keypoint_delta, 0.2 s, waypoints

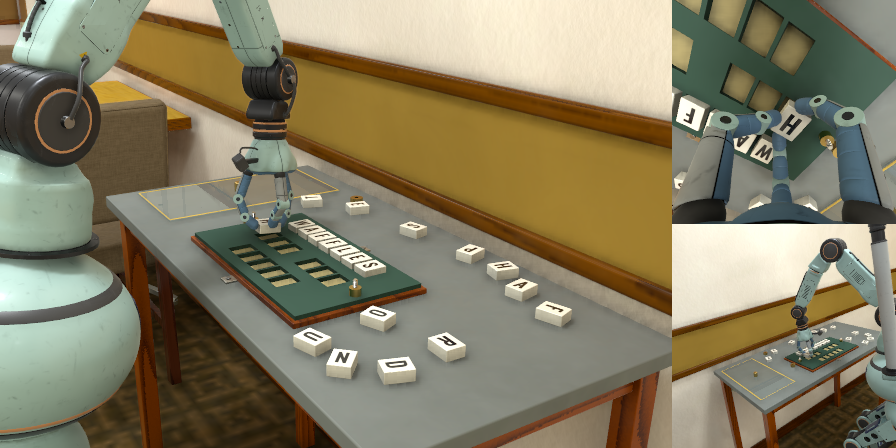R -118 454 1268, -2 99 -15, -52 12 84, 27, tips 0 -12 140, 25 8 145, -25 7 145. Base. Camera 498, 0 34 94, 100 0 0

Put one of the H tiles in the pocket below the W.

R509500487480506536495496511t500513493i458487471m542488472 B500500500
